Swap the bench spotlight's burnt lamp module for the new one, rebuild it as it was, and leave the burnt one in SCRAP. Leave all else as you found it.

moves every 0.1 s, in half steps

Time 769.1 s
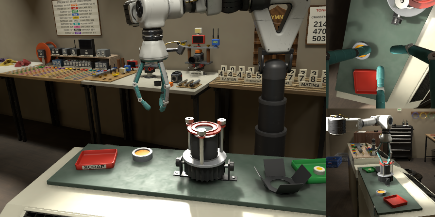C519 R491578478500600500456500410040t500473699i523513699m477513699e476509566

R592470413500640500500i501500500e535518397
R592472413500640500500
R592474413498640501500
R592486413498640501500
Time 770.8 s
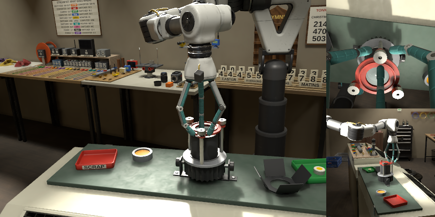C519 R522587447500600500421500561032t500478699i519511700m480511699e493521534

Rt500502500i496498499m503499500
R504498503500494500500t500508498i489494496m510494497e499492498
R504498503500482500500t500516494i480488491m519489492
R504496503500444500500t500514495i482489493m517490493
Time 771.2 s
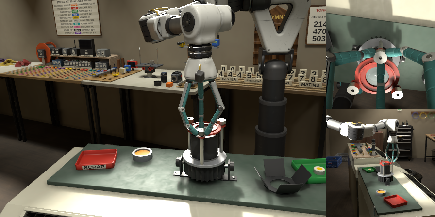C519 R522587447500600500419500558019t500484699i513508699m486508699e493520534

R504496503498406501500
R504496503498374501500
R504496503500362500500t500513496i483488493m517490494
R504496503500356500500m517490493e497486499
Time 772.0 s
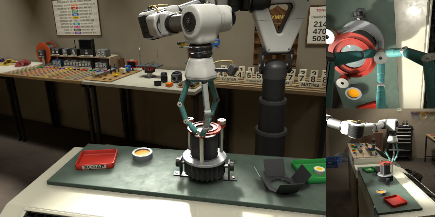C519 R522587446500600500430500429018t500485698i513508699m487508699e492518533

R502496504500356500500i480486491m520488492e497488499
R502496504500356500500i480485491
R502494504500354500500t500516494m521488491
R502496504500354500500i479485490
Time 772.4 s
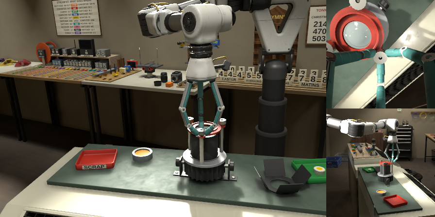C519 R522587446500600500504500400018t500485698i513508699m487508699e492516533

R502496504500356500500t500517494i478484490m522487491
R502496504500356500500m522487490e499492498
R501496502500356500500i478483489m523486490
R501494502500356500500t500518494i477483489
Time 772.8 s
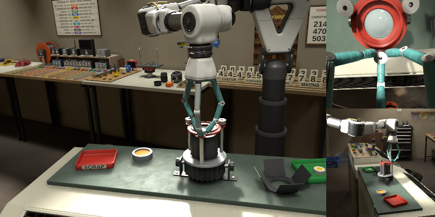C519 R522587447500600500576500435018t500485698i513508699m487508698e491515534

R501496502500356500500e499490498
R502496504498356501500
R503496501498354501500
R503496501498354501500
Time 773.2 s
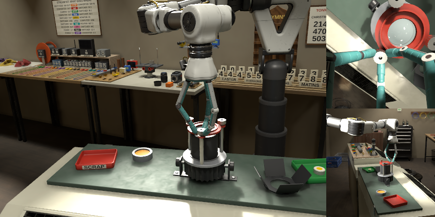C519 R522587447500600500600500500018t500485698i513508699m487508698e491514534

R503496501500356500500e498490501
R503496501500356500500
R503494501500356500500
R503496501500356500500
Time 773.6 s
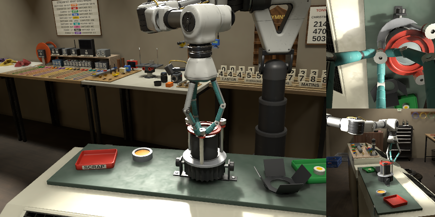C519 R522587447500600500568500573018t500485698i513508699m487508698e491512533

R503496501498356501500
R504496503498356501500e498492501
R504496503498362501500
R503496501500400500500
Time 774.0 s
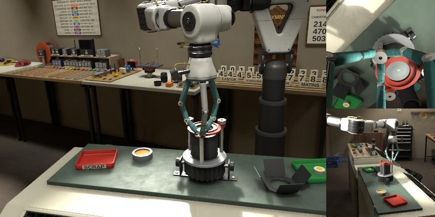C519 R522587447500600500493500600018t500485698i513508699m487508698e491511533

R503496501500444500500
hold
hold
hold
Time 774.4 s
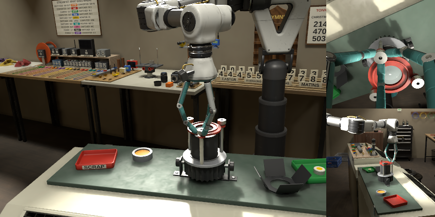C519 R522587447500600500460500592018t500485698i513508699m487508699e491511533

hold
R504496503500502500500t500509497i488491495m512493495
R504496503500512500500t500499500i500500501m500500501
R504496503500550500500i501500500m499500500
R504496503500594500500t500499500i501501500m499501500
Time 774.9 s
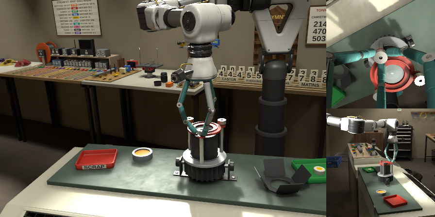C519 R522586446500600500474500596022t500483699i515509700m486510699e491511533

R502498504500626500500t500498500i501501499m498500499e500504500
R501498502500642500500t500497500i501501500m498500500
R501496502500646500500t500497500i502502500m497501500
R504496503500648500500t500499500
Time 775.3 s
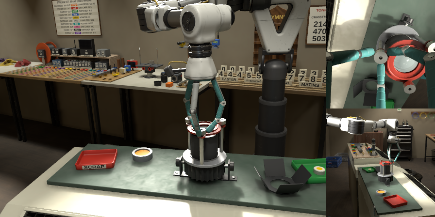C519 R522586446500600500540500592026t500480699i516510699m484510699e491512533

R504496503500648500500t500499500i502501500m498501500
R504498503501648502500t500499500i502500500m498501500e502504499
R502498504501648502500t500498501i502500500
R501498502500648500500
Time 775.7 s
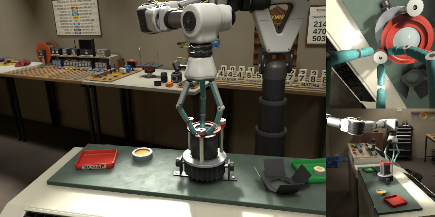C519 R522586447500600500598500521032t500478699i519511699m481512699e491513533

R501498502500648500500
R504498503500648500500
R504496503500648500500m499500501e502506499
R504496503500648500500
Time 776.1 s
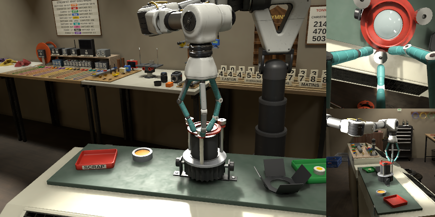C519 R522586446500600500581500442033t500478700i519511699m480512699e491515533

R501496502500648500500
R501498502500648500500t500499500
R503498501500648500500e502506499
R504496503500648500500
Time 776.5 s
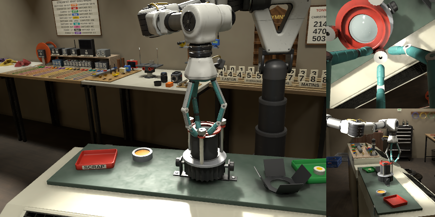C519 R522586446500600500511500401033t500477700i519511699m480512700e492516533

R504496503500648500500
R502496504500648500500
R504498503500648500500
R503498501500648500500e501508502
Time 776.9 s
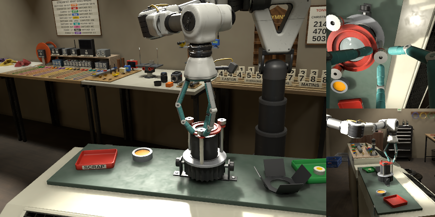C519 R522586447500600500433500426033t500477700i519511699m480512700e492517533

R503498501500648500500
R501496502500648500500
R502496504500648500500
R502498504500640500500e502508499
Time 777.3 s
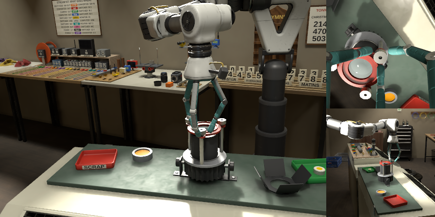C519 R522586447501600500400501500033t500477700i520511699m480512700e492519534

R504498503500600500500
R504496503500556500500
hold
hold
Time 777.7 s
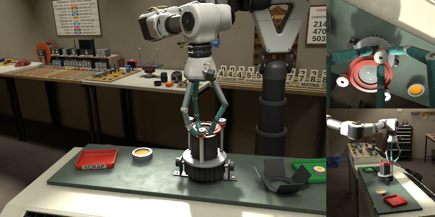C519 R522586447501600500406501533033t500477700i520511699m480512700e492519534

hold
R503498501
Rt500505500i496498500m505497500
hold
R504498503501496502500t500505500i496498500m505497500
R502496504501490502500t500505500i496498500m505497500
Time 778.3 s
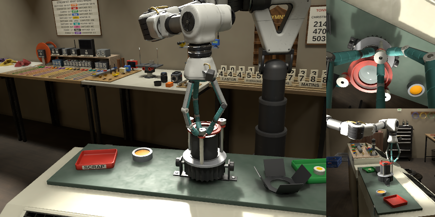C519 R522586446501600500406500533024t500482700i516509699m484509700e492519533

R504496503498464501500t500502499i498499499m503498499
R503496501498424501500t500505498i492495497m508495497
R501496502500386500500t500510496i486491495m514492494
R504496503500364500500t500513496i484489494m518491493
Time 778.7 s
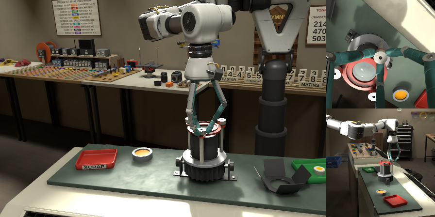C519 R522586446500600500400500500020t500484699i514509699m486507699e492519534

R504496503500356500500m518492493e497488499
R504496503500354500500
R502496504500352500500i486489494
R502496504500352500500
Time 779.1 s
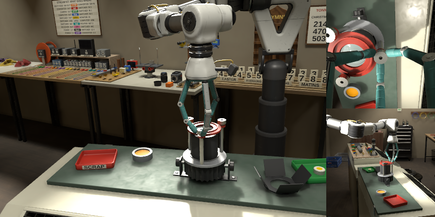C519 R522586446500600500432500427019t500484699i514509699m486508699e492517533

R502496504500352500500e497488499
R504496503500352500500
R503496501500352500500
R503496501500354500500t500510497i488491495m515493495
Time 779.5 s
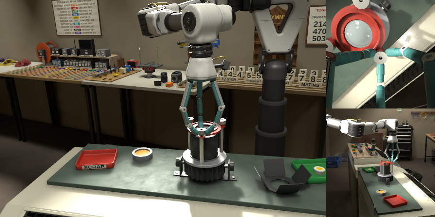C519 R522586447500600500509500400019t500484699i514508699m486508699e492516533

R501496502500354500500
R502496504500354500500e496488502
R502496504500352500500
R504496503500352500500
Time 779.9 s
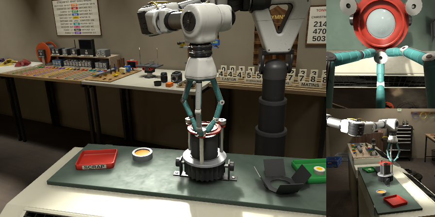C519 R522586447500600500580500439019t500484699i514508699m486508699e491514533

R504496503500352500500
R503496501500352500500
R504496503500352500500e498490501
R504496503500352500500
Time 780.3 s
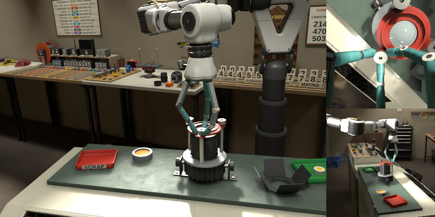C519 R522586446500600500598500519019t500484699i514508699m487508699e491514533

R502496504498354501500
R502496504498354501500
R502496504498354501500
R503496501500352500500e501494497
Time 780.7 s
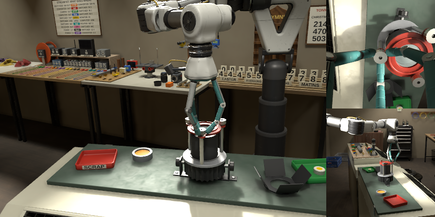C519 R522586447500600500561500579019t500484699i514508699m487508699e491512534

R503496501500352500500
R503496501500352500500
R504496503500378500500
R502496504500422500500
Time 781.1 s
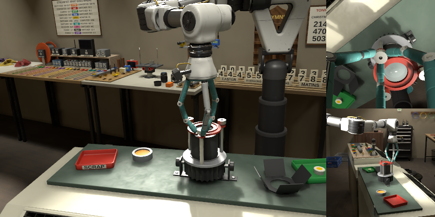C519 R522586447500600500475500597019t500484699i514508699m487508699e491512533

hold
hold
hold
hold
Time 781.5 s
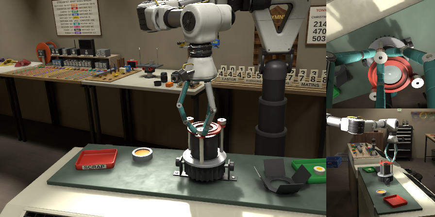C519 R522586447500600500460500592019t500484699i514508699m487508699e491511533

Rt500507498i491493496m511495496
R503496501500510500500t500502499i497497499m504498499
R503496501500550500500t500499500i501500500m499500500e500498500
R503496501500594500500t500499500i501501500m499501500
R503496501498628501500t500498500i501501500m498501500
